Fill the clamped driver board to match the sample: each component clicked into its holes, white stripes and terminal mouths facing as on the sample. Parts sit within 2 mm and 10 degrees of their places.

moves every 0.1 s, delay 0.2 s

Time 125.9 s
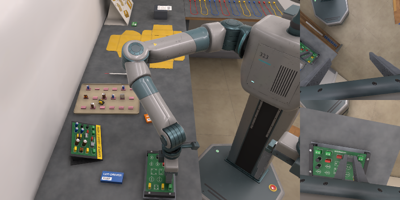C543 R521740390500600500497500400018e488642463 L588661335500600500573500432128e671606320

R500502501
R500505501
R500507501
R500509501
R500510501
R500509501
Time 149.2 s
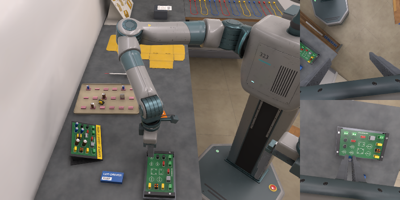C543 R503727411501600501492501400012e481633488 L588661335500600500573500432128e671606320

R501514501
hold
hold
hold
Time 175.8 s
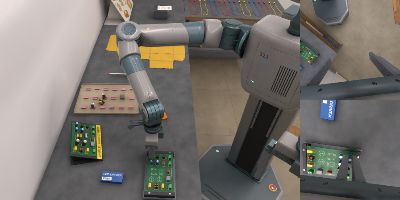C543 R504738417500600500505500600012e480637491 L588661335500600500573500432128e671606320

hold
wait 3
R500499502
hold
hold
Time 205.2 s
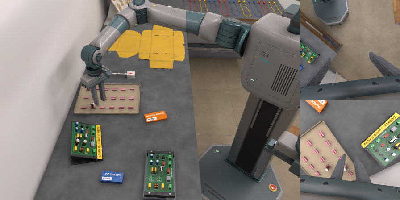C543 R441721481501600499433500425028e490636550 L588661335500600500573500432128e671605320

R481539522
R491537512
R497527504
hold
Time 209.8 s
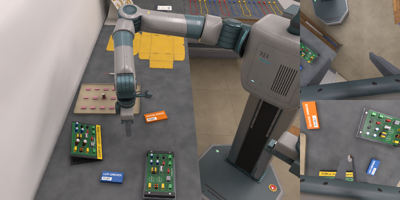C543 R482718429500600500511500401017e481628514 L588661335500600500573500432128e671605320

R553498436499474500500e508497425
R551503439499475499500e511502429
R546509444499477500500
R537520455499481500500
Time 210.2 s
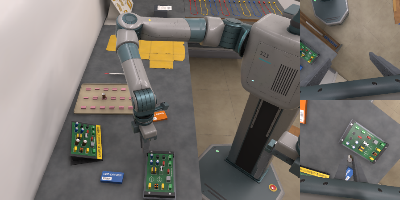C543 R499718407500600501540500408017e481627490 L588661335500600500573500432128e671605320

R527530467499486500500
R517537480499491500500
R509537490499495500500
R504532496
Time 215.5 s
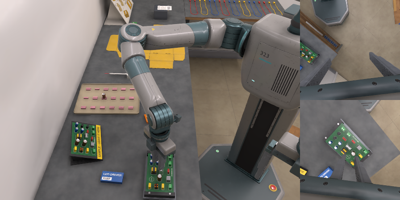C543 R509719396500600500554500416029e484628475 L588661335500600500573500432128e671605320

R459502572501524500500
R460503572500524500500
R460503572500524500500e502507575
R460503572500525500500e507506573
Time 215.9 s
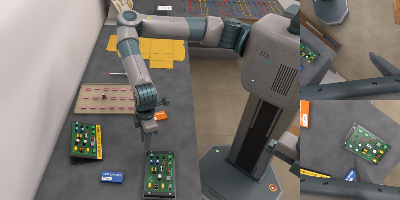C543 R498717415500600500534500406029e480627499 L588661335500600500573500432128e671605320

R460503572501525500500e510508568
R460503572501525500500e514509568
R459502572501525500500
R459503572501524500500
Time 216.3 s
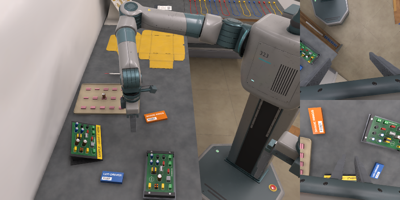C543 R483719442500600499503499400029e482629525 L588661335500600500573500432128e671605320

R460503572501524500500
R460502571500524500500
R460502572500525501500
R460502571501525501500
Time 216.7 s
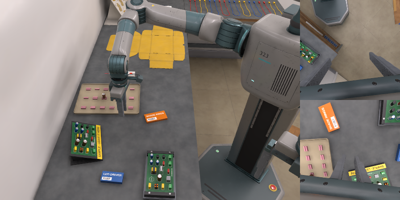C543 R469720465501600500476500403029e488634546 L588661335500600500573500432128e671605320

R461503572501525501500
R460503571501525500500
R461506569501524500500
R464512566501522500500
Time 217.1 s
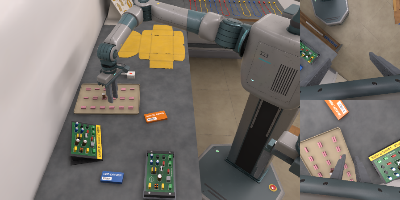C543 R455721489500600499449500414029e497638562 L588661335500600500573500432128e671605320

R470522555501519501500
R478533542501514501500
R486538526501509501500
R493537514
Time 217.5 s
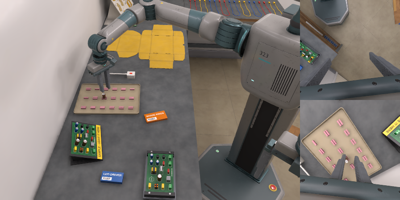C543 R443725510501600500429501430029e502641570 L588661335500600500573500432128e671605320

R498527505
R500515501
hold
hold
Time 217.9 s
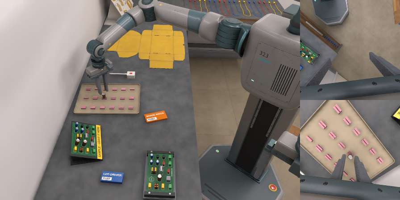C543 R439736517501600500423501436029e501642568 L588661335500600500573500432128e671605320

hold
hold
hold
R502498500
R502498499
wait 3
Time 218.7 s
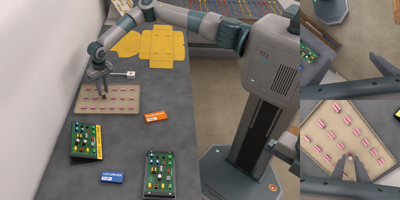C543 R439739517501600500423501436029e501642568 L588661335500600500573500432128e671605320

hold
R502503501499500501500
R502507501
R502510501
R501509500e495498495
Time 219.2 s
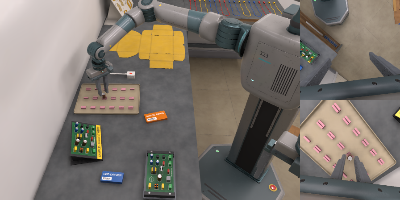C543 R439739517500600500423500436029e501642568 L588661335500600500573500432128e671605320

R501506499e496498495
R501502500500500500471e497498496
Re498500498
hold
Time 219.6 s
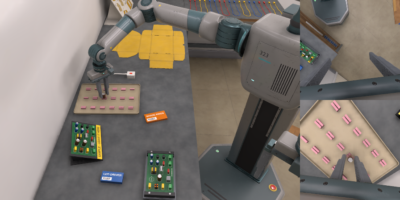C543 R439742517500600500424500436029e500642568 L588661335500600500573500432128e671605320

hold
R501497500
R501488500
R502476500
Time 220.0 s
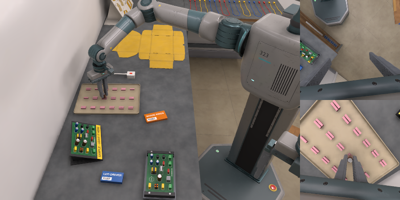C543 R439742517500600499423500436017e500642567 L588661335500600500573500432128e671605320

R502459498500501500500
R505447494500503500500
R513445478500509500500
R523452460500515500500
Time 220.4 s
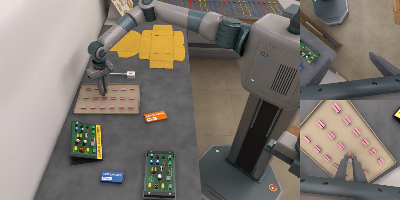C543 R439738517500600499423499436017e502642569 L588661335500600500573500432128e671605320

R531467441501521500500
R536482431501525499500e480488472 Le498500500
R539493427500527499500e476487465
R540496425499527500500e475485460
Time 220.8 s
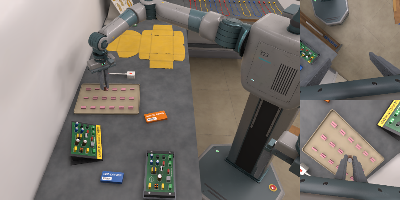C543 R445721506499600499415499447017e502640569 L588661335500600500573500432128e671605320

R541497426499528500500
R541498426499528500500
R540498425499528499500
R540498424499528499500
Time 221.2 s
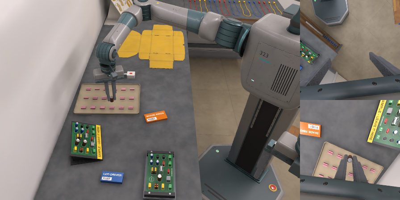C543 R457719482499600501403499475017e494636557 L588661335500600500573500432128e671605320

R540498424499528499500e477485434
R541497425499528500500e480485431
R541497426500528500500
R541497425499528500500
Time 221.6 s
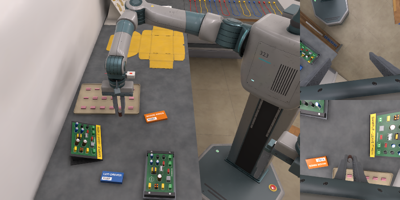C543 R469719457500600500400500507017e486632539 L588661335500600500573500432128e671605320

R541498425499528500500
R540498425499528500500e496494419
R540498425499528500500e501493417
R539498426499527500500
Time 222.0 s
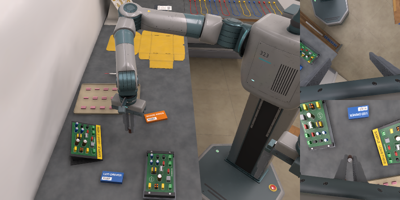C543 R482718432500600501408499538017e481628514 L588661335500600500573500432128e671605320

R538502429499526500500
R536508434499525500500
R530519446500520500500
R522530460499515500500
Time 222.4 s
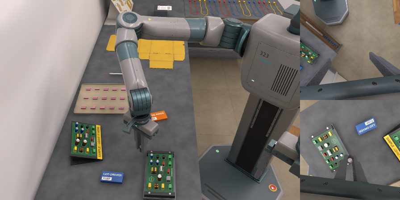C543 R493718411500600501421499562017e482626488 L588661335500600500573500432128e671605320

R513536476499509501500
R507538488499505501500
R503533496
R502526499499501500500
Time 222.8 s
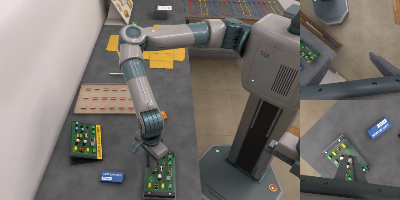C543 R503725393500600501437499578017e485631471 L588661335500600500573500432128e671605320

R501516500
hold
hold
R500499501
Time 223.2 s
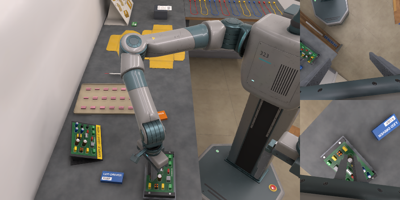C543 R504736391500600501440499580017e486637468 L588661335500600500573500432128e671605320

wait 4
R499499502e501499497
Re501499497
hold
hold
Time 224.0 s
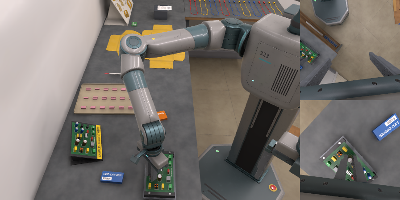C543 R504737391500600500440500580017e486638468 L588661335500600500573500432128e671605320

R501500501500499500500
R501502501
R501504501
R500504501
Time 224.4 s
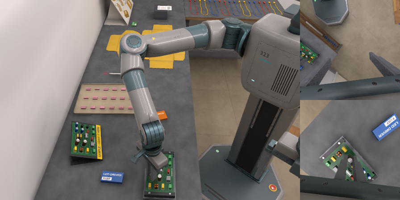C543 R504737391500600500439500579017e486637468 L588661335500600500573500432128e671605320

R500503500
hold
hold
hold
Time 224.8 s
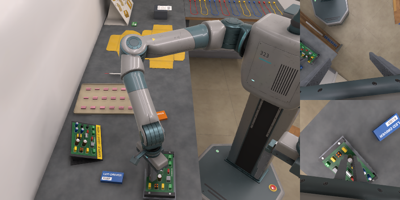C543 R504738391500600500439500579017e486638468 L588661335500600500573500432128e671605320

hold
R501502501
R501505501
R501507501
R500509501
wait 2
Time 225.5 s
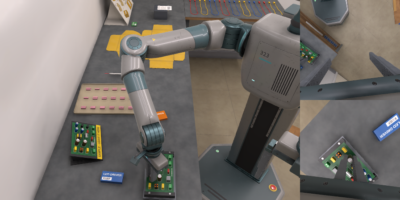C543 R504739391500600500439500579017e486638467 L588661335500600500573500432128e671605320

R500503501
R500498501
R500497501
hold
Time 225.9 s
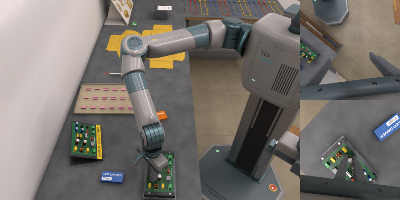C543 R504739391500600500439500579017e486639467 L589661335500600500573500432128e671605320

hold
hold
hold
hold
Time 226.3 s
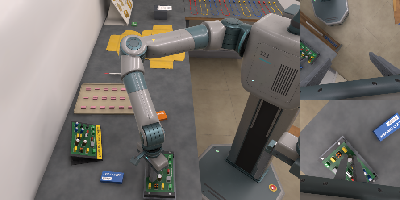C543 R504739391500600500439500579017e486638468 L588662335500600500573500432128e671605320

R500497501500500500510
R500497501500500500506
hold
hold
R501497501
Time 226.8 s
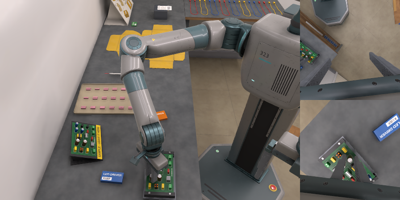C543 R503738391500600500439500579024e486638468 L588661335500600500573500432128e671605320

R501494501
R501489501
R500485501
R500479501
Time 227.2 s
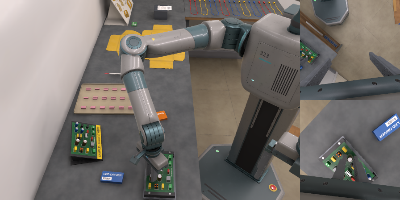C543 R504738391500600500439500579023e486638468 L588661335500600500573500432128e671605320

R500471501
R501464501500500500540
R501459502500500500540e500478505
R502463504500500500540e500479506
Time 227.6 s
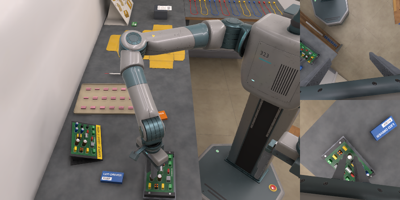C543 R503731391500600500439500579023e486635469 L588661335500600500573500432128e671605320

R502473507500500500540e500483506
R503485508500500500540
R502494507500500500540
R501498504500500500540
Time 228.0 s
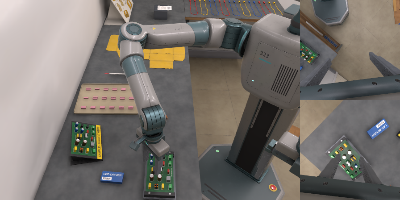C543 R504720392500600500439500579063e485627471 L588661335500600500573500432128e671605320

R500499502500500500540
R500499501500500500540
R501499501500500500540
R501499501500500500525
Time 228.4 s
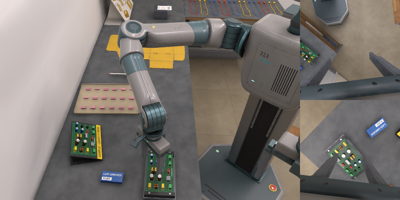C543 R504719393500600500439500579080e485626473 L588661335500600500573500432128e671605320

hold
hold
hold
hold
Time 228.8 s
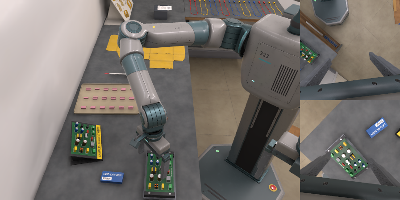C543 R504719393500600500439500579128e485626473 L588661335500600500573500432128e671605320

hold
hold
hold
hold
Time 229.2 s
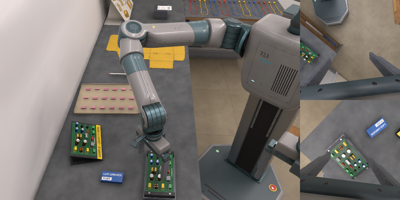C543 R504719393500600500439500579128e485626473 L588661335500600500573500432128e671605320

hold
hold
hold
hold
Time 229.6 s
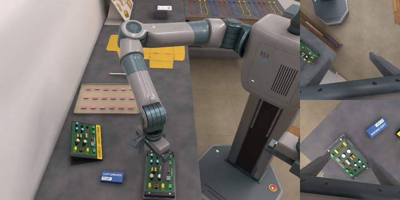C543 R504719393500600500439500579128e485626473 L588661335500600500573500432128e671605320

done
